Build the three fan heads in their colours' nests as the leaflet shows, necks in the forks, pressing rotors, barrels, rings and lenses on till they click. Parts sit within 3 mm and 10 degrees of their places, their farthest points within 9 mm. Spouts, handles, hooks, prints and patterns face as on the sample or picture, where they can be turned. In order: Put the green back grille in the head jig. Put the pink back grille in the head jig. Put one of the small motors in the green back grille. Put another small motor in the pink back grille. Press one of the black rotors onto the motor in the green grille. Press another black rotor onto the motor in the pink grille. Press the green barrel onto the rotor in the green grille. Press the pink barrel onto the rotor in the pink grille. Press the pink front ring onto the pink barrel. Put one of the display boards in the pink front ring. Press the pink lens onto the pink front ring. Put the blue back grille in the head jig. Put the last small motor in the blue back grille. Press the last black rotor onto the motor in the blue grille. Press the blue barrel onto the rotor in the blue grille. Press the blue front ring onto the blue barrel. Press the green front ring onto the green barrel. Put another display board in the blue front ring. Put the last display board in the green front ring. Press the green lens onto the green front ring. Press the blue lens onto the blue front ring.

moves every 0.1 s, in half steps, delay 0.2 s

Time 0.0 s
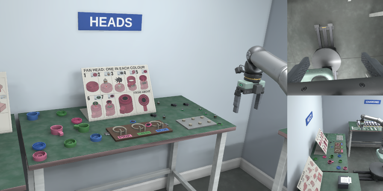C519 R615611526500600500590500545110e622571438

hold
B503500503
B511500510
B523500519
B535499529
B544498537
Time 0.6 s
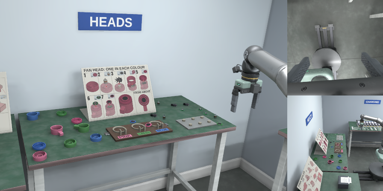C519 R609611530500600500588500547110e618571442

B552498544
B558496549
B562492553
B563489554
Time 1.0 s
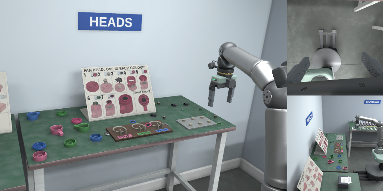C519 R583611546500600500581500558110e604571460

B562487554
B559485551
B553484548
B546485542
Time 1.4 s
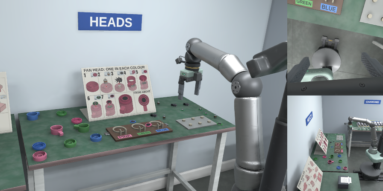C519 R555611563500600500572500569110e591571478

B538486535
B529488527
B517492518
hold
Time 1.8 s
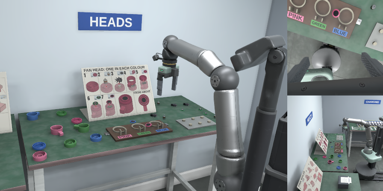C519 R533611574500600500563500578110e577571495

hold
hold
hold
hold
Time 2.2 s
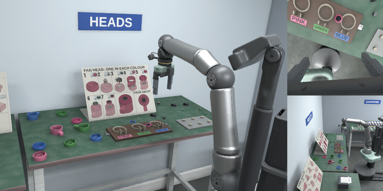C519 R530611575500600500561500579110e574571499

hold
R500494500e500494500
R500482500e500482500
R500466500e500468500
R500454500e500460502
R500450500e498458502
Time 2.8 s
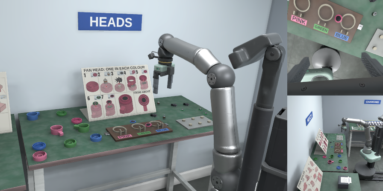C519 R530608575500600500561500579110e574567499

R500452500e498460502
R500458500e500460500
R500462500e500460500
R500462500e500460500
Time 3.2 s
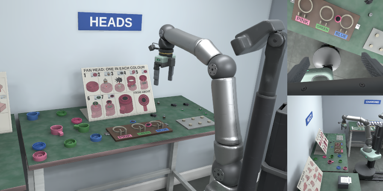C519 R530597575500600500561500579110e574558499

R500462500e500460500
R500462500e500460500
R500464500e500460500
R500472500e502460498
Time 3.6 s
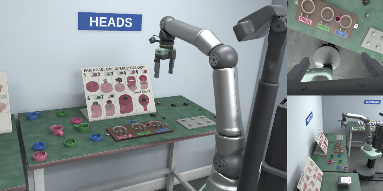C519 R530590575500600500561500579110e574552499

R500486500e502472498
R500496500
hold
hold
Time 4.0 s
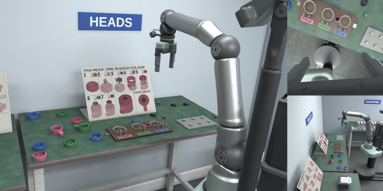C519 R530584575500600500561500579110e574543499

hold
R484512493500500500460
R463526485500500500460
R439542478500500500470
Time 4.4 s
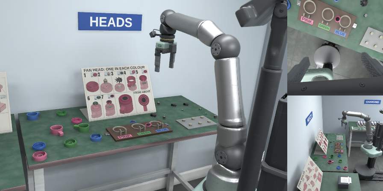C519 R528585575500600500561500579098e574544499

R425554473
R417558469
R417558469
R417558469
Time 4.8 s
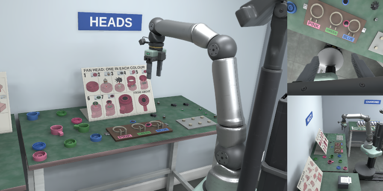C519 R513596569500600500561500579068e570544499

R417558469
R417558469
R417560469
R419560469
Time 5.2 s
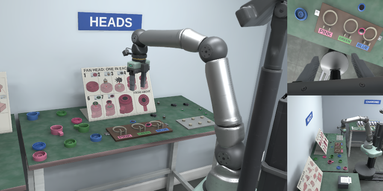C519 R497607563500600500561500579068e564546501

R417558469
R417558469
R417558469
R417558469
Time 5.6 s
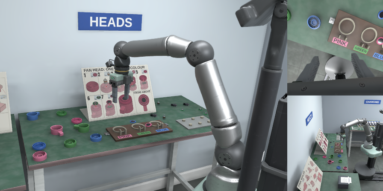C519 R478621556500600500561500579068e554551504

R417560469
R419560469
R417558469
R417558469
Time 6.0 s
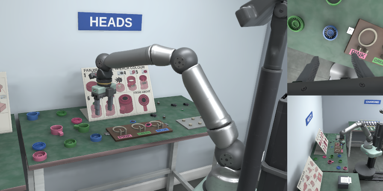C519 R458635548500600500561500579068e537561508

R417560469
R419560469
R421558469
R431548475
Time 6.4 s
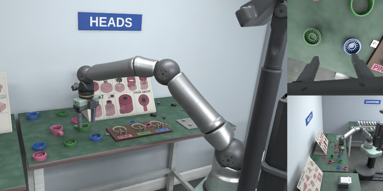C519 R439649541500600500561500579068e522574508

R443540480
R461528485
R478516491
R490506496
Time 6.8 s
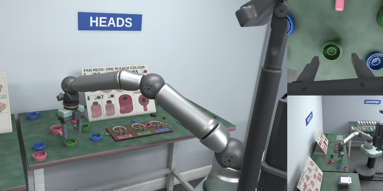C519 R427658536500600500561500579068e512587508

hold
hold
hold
R506520500
R508536500
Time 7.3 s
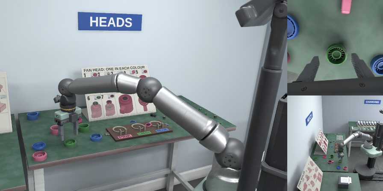C519 R425658536500600500561500579068e511588507

R506536500
R502526500
R502514500
hold
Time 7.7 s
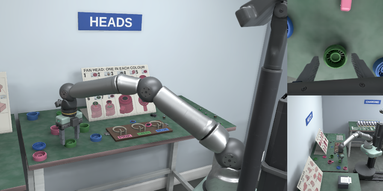C519 R426664536500600500561500579068e511588508

hold
R500500500500500500480
hold
hold
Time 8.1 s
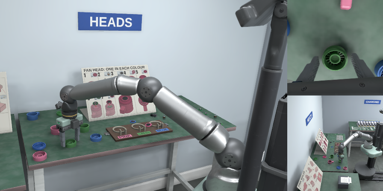C519 R427666536500600500561500579068e511588508

hold
R502498502
R510482508500500500494
R525466515
R551464534
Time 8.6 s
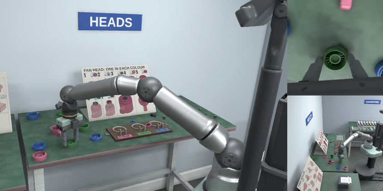C519 R427666536500600500561500579053e511588508

R574472551
R588476559
R590482559500502498500
R590484559
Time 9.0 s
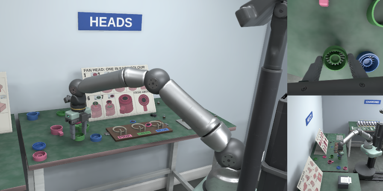C519 R440659545499600500561500579052e523575511

R588484559
R590484559
R590486561500502500500
R590484561
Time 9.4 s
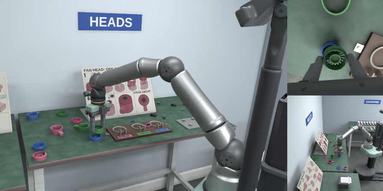C519 R457655556500600500562500578052e532567514

R588484559
R588484559
R590486559
R590492559
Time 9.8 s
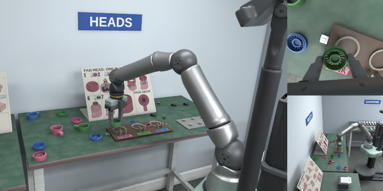C519 R477652569500600500563500578052e543561517

R584504557500502500500
R564524544
R543542528
R521540513500500498500
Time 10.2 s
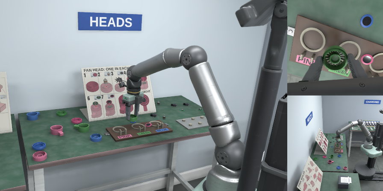C519 R497651582500600500563500577052e553558520

R508528506
R500514500
hold
hold
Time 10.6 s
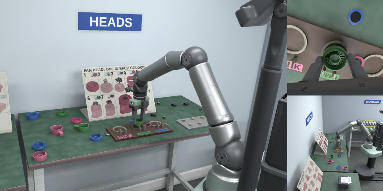C519 R503659586500600500563500577052e553559523

hold
R500506500
R500512502
R500514502
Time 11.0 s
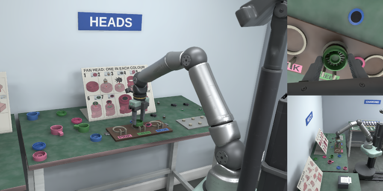C519 R503659586500600500563500577052e553559523

R500514500
R500512500
R500510500
hold
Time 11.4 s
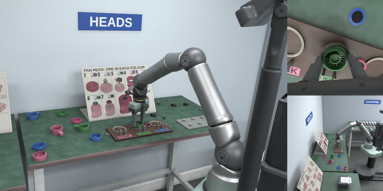C519 R503663586500600500564500577052e552561524

hold
hold
hold
R502502498
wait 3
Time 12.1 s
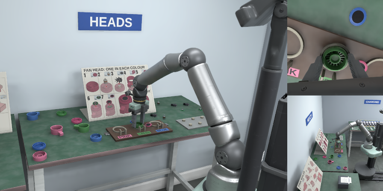C519 R503663586500600500564500577052e552561525

R500502500500500500513
hold
hold
hold
R496488498
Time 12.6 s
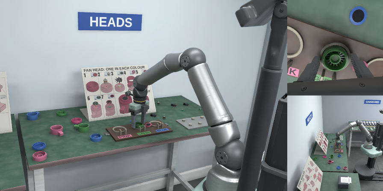C519 R503663586500600500564500577065e552561525

R492470494
R473460479
R444464456502498502500
R424476441502496502503
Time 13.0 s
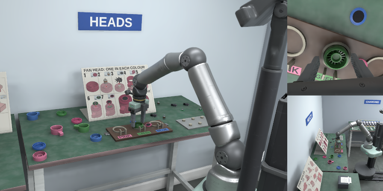C519 R502660586500600500564500577065e552560523

R417488435502496502500
R415498433
R415502431502498502500
R415502433502496504500
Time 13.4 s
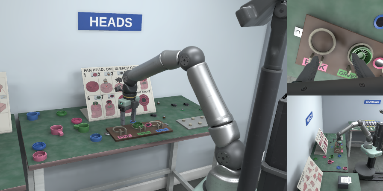C519 R485655572499600501562500579068e546559516

R415502433
R415502435500496502500
R415500433502496502500
R417500433502496504500
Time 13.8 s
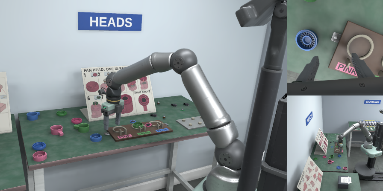C519 R469655559497600502560500580068e540561512

R415502433
R415502435500496502500
R415502433502496502500
R415500433502496504500
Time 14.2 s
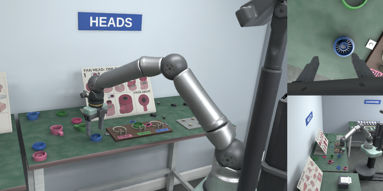C519 R450655544495600503558500581068e530566508

R415500433
R415502435502498502500
R415502433502496504500
R415502433
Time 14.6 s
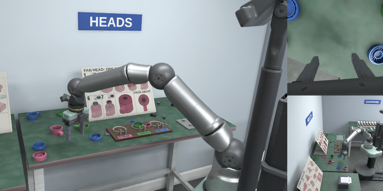C519 R431655529494600504556500583068e519574502

R415502435502496504500
R424508441
R436512450500498502500
R455518468500498502500
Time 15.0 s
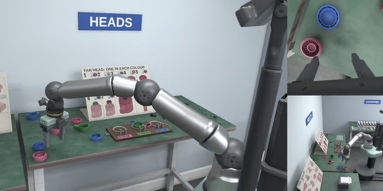C519 R410656513492599506553500585068e503596494

R477522483
R492514494
R496506498
hold
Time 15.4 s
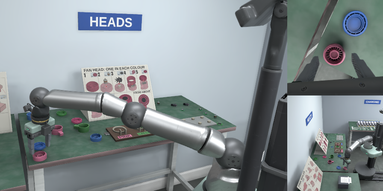C519 R403660506491599506552500585068e497610491

hold
hold
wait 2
R500498502
hold
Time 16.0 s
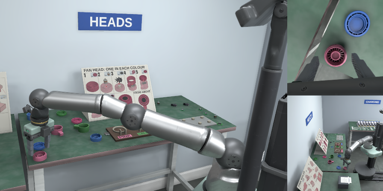C519 R402660506491599506552500585068e497610491

hold
hold
R500516500
R498530500
R498530500
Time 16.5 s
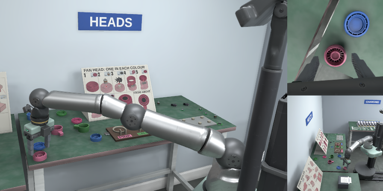C519 R402660506491599506552500585068e497610491

R500520500
R500508500
R500502500
R500500500500500500479
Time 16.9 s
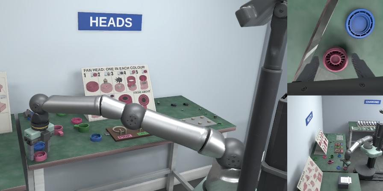C519 R402666506491599506552500585068e497610491

hold
hold
hold
R502498502
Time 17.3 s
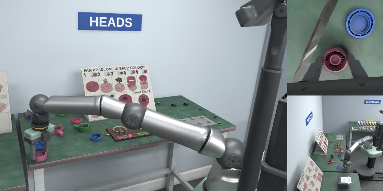C519 R402666506491599506553500585052e497609491

R508484508500500500495
R521470519
R544468540500502500500
R566474560500504500500
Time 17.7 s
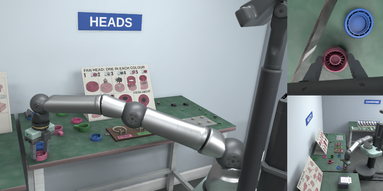C519 R403665507491599506552500585052e498607492

R579482569500504500500
R581488569500504500500
R581490569500506500500
R579490571
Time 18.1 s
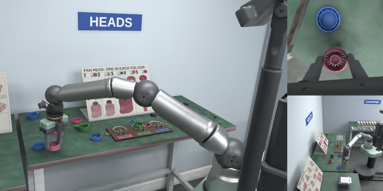C519 R416659519490599506554500584052e509586497

R579492571500504498500
R579492569500506498500
R579490569
R579490571500504500500
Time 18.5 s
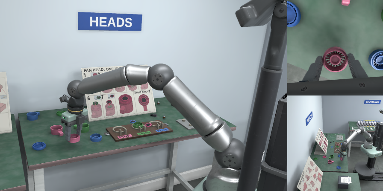C519 R433657534490599506557500582052e521573504

R579490571500506498500
R579490569
R579492569500504500500
R581492571500506500500
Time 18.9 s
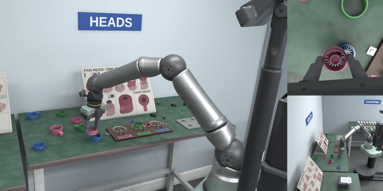C519 R450655550491599507560500580052e532565509

R579494571
R575500567500504500500
R562512556500504500500
R546526540
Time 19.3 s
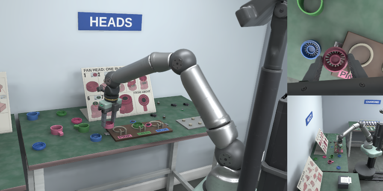C519 R470653568491599507563500578052e544560514

R525528521500502498500
R508522508
R500512502
hold
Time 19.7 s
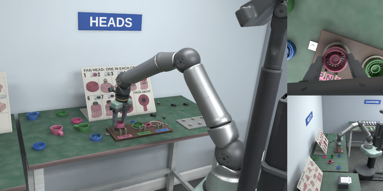C519 R478657575492599507564500577052e545560517

R500500500
hold
hold
R500506500
R502512500
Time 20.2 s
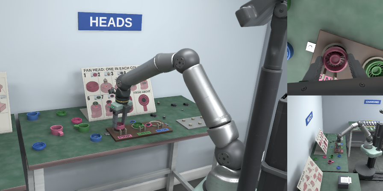C519 R479659575492599507565500576052e544561518

R502514500
R500512502
R500512500
R500510500
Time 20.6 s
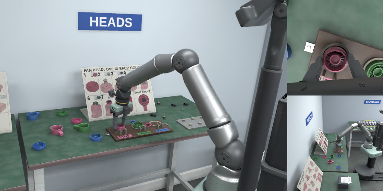C519 R479661575492599507565500576052e544561518

R500508500
hold
R500502500
hold
R500502500500500500514
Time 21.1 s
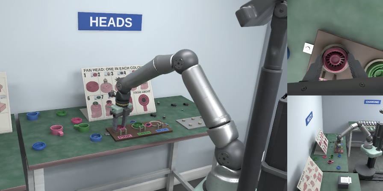C519 R479663575492599507565500576052e544562519

hold
hold
hold
R500496502
R504480504
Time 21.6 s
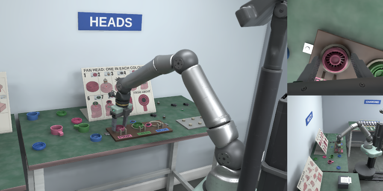C519 R479663575492599507565500576066e544562519

R514462511
R539460531498502498500
R564468552496504498462
R577480565496506498500
